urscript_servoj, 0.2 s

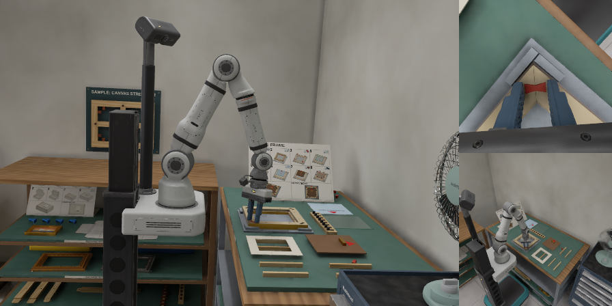R joints 6 19 143 -13 24 -39, 357 -54 59, -9 -8 -99, -71 71 1, 25. Torso joints 525. Base. Camera 115 -1639 567, 8 98 -16, 100 -8 5
servoj([0.1121, 0.3353, 2.4879, -0.2268, 0.4111, -0.6840])
rq_move(196)
set_torso([0.525])
set_base([0.000, 0.000, 0.0000])

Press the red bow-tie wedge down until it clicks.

servoj([0.1308, 0.3072, 2.5027, -0.2262, 0.4150, -0.7035])
rq_move(226)
set_base([0.000, 0.000, 0.0002])
